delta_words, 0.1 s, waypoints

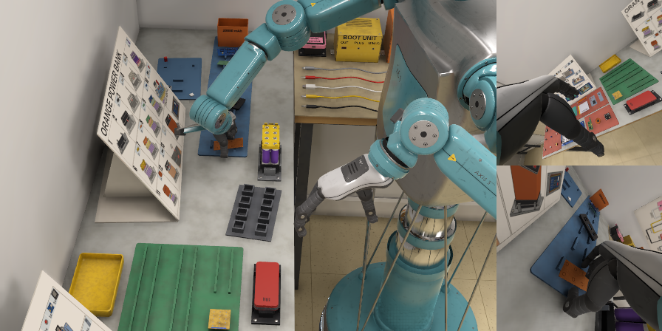R -37 1173 1365, 20 98 1, 17 -4 98, 29, tips 16 16 107, 16 77 107, 6 43 74. L 150 817 770, 0 100 0, 99 0 16, 96, tips 15 12 123, 21 -106 124, 4 -106 125. Base. Camera 1997, 1 67 74, 100 -1 0

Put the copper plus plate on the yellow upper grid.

R right 0 tipaway 0 close 3t500504499i500497500m500500500 L tipaway 0 B500500500
